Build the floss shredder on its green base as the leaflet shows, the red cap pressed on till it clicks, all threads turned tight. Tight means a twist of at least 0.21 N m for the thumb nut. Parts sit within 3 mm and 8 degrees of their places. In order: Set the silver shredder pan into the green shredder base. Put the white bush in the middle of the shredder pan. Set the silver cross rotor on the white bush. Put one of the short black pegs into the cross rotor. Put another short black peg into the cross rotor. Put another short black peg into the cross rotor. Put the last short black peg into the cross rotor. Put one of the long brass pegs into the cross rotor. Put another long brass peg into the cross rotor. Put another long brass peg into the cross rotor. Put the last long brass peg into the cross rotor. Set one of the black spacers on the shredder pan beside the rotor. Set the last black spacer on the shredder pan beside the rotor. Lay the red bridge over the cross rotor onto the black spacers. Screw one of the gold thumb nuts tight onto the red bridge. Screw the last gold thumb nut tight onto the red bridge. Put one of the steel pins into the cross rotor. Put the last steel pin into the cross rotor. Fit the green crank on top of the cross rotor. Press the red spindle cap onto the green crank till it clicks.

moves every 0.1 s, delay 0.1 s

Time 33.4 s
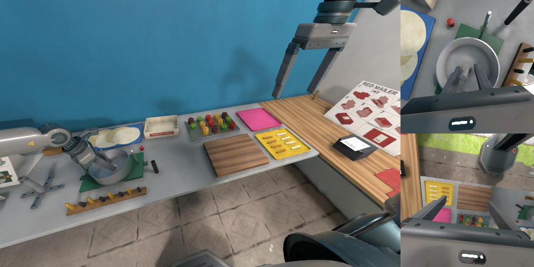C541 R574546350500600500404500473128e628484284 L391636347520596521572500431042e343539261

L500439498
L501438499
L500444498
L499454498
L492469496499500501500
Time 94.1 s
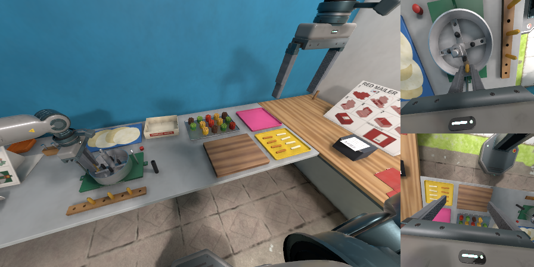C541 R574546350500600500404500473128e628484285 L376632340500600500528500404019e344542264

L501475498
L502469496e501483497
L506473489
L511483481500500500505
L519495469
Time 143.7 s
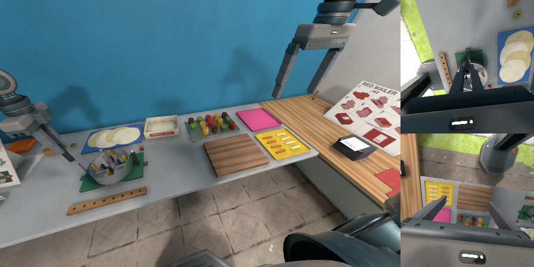C541 R574546350500600500404500473128e628484285 L364597337501600500473500596017e343525254

L499511501
L500511499
L500510499500499500500
hold
hold
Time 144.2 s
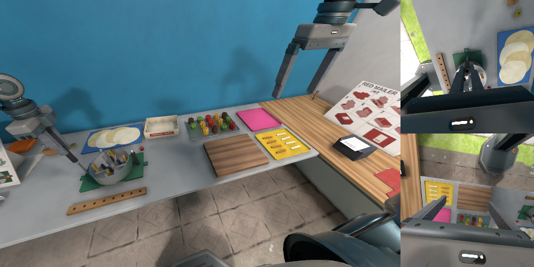C541 R574546350500600500404500473128e628484285 L364602338501600500472500596017e343527256

hold
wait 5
L500504498
L500507498
L500509498
L500508499
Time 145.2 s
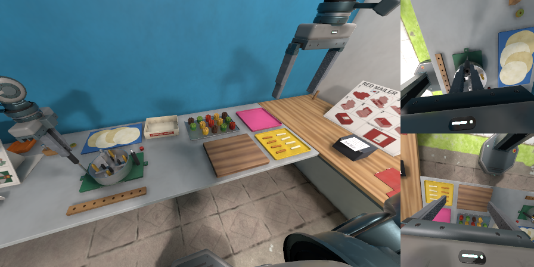C541 R574546350500600500404500473128e628484285 L364604338501600501472500596017e342528256

L500506500
L499503500
L499501499
L499501497
hold
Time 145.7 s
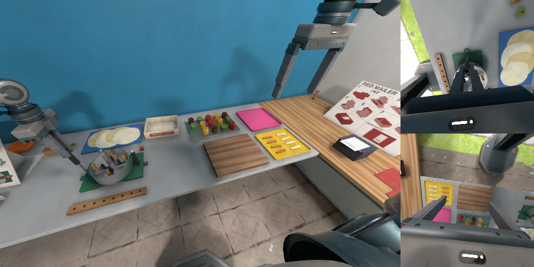C541 R574546350500600500404500473128e628484285 L364605339501600500472500596017e342529256

L501501496
L502501497
L503501498
L502501499
L501501500
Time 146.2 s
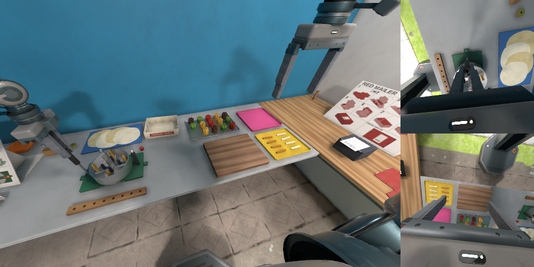C541 R574546350500600500404500473128e628484285 L364605338500600501472499596017e342529255

L500501500
L499501499
hold
L499500497
L500500497
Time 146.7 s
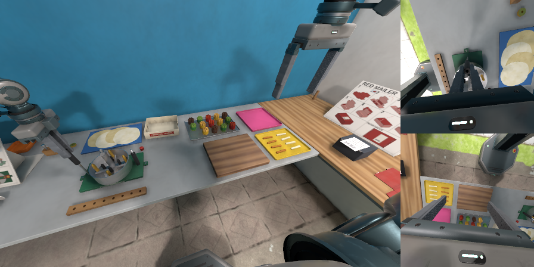C541 R574546350500600500404500473128e628484285 L364606339501600500472500596017e342529256

L501500497
L501502498
L501504498
hold
hold
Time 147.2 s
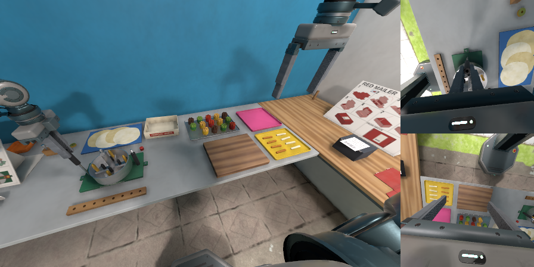C541 R574546350500600500404500473128e628484285 L364606338501600501472499596017e342529256

hold
L500507498
L500514498
L500526498
L500535498e501511508
L500541498e501513509
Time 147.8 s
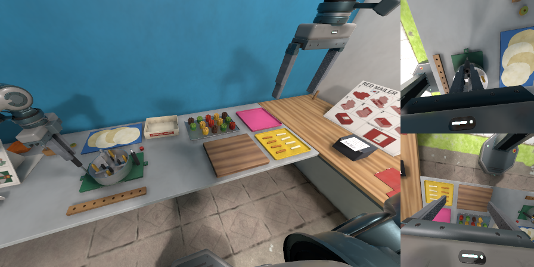C541 R574546350500600500404500473128e628484285 L364612338501600501472499596017e342532256

L500541498e501513508
L500534498
L500526498
L500518498
L500512498
